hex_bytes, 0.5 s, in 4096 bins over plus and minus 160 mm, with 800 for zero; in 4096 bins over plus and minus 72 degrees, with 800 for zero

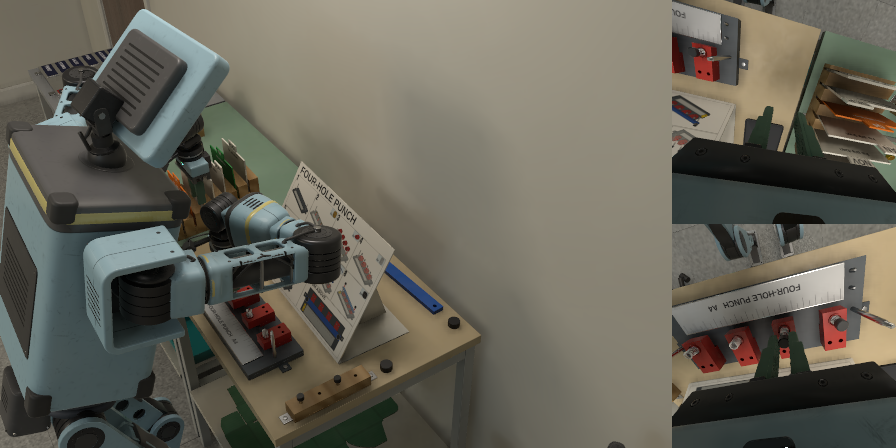R -294 1188 1366, 0 100 0, -52 0 85, 15. L -397 1098 1606, 1 100 1, -52 0 85, 31. Base. Camera 1280, -2 60 80, 100 4 0

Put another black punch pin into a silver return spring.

80180088C800800800FFF800800800800800800B8F800800800
